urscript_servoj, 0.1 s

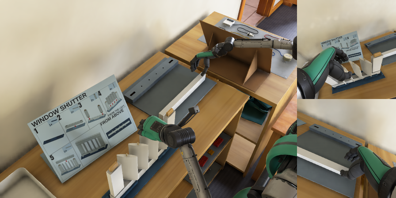R joints 89 50 -96 70 95 -35 23, 667 -265 103, 0 34 -94, 100 1 0, 42, tips 15 18 124, 21 75 126, 4 76 125, -13 76 122, -27 78 109. L joints 13 75 14 122 75 -64 40, 498 309 307, 21 -33 -92, -98 -7 -20, 44, tips 12 -17 124, 21 -76 126, 4 -77 125, -12 -77 121, -28 -79 109. Torso joints 235. Base. Camera 96 843 1174, 44 -53 -72, -78 -63 0
servoj([1.5566, 0.8801, -1.6737, 1.2206, 1.6595, -0.6151, 0.3935]) # right
rq_move(143) # right
set_thumb([0.015, 0.018, 0.124]) # right
set_index([0.021, 0.075, 0.126]) # right
set_middle([0.004, 0.076, 0.125]) # right
set_ring([-0.013, 0.076, 0.122]) # right
set_little([-0.027, 0.078, 0.109]) # right
servoj([0.2273, 1.3135, 0.2490, 2.1308, 1.3076, -1.1166, 0.6951]) # left
rq_move(138) # left
set_thumb([0.012, -0.017, 0.124]) # left
set_index([0.021, -0.076, 0.126]) # left
set_middle([0.004, -0.077, 0.125]) # left
set_ring([-0.012, -0.077, 0.121]) # left
set_little([-0.028, -0.079, 0.109]) # left
set_torso([0.235])
set_base([0.000, 0.000, 0.0000])

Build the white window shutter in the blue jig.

servoj([1.5557, 0.8772, -1.6728, 1.2153, 1.6625, -0.6169, 0.3890]) # right
rq_move(142) # right
set_index([0.021, 0.075, 0.125]) # right
servoj([0.2317, 1.3171, 0.2421, 2.1297, 1.3082, -1.1129, 0.6974]) # left
rq_move(137) # left
set_ring([-0.012, -0.076, 0.121]) # left
set_little([-0.027, -0.079, 0.109]) # left
set_base([-0.001, 0.001, -0.0075])
